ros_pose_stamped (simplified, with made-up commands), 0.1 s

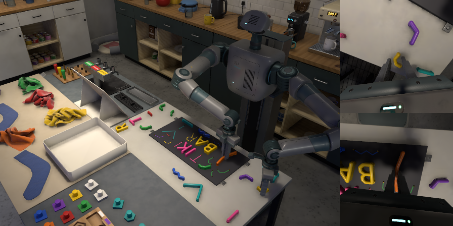R 455 175 26, 0 -2 -100, 8 100 -2, 10. L 493 447 16, 0 0 -100, -84 -55 0, 38. Base. Camera 1480 905 1171, -54 -62 -57, -75 66 -1
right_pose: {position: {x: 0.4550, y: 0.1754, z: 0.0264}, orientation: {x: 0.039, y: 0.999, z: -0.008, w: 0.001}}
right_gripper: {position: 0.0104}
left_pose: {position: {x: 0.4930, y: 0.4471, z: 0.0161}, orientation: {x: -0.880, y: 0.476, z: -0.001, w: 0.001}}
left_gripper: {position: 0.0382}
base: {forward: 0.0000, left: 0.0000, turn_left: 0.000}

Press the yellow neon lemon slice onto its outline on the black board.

right_pose: {position: {x: 0.4540, y: 0.1749, z: 0.0078}, orientation: {x: 0.039, y: 0.999, z: -0.023, w: 0.002}}
right_gripper: {position: 0.0000}
left_pose: {position: {x: 0.4933, y: 0.4475, z: 0.0153}, orientation: {x: -0.882, y: 0.472, z: 0.000, w: 0.000}}
left_gripper: {position: 0.0002}
base: {forward: 0.0000, left: 0.0001, turn_left: 0.000}
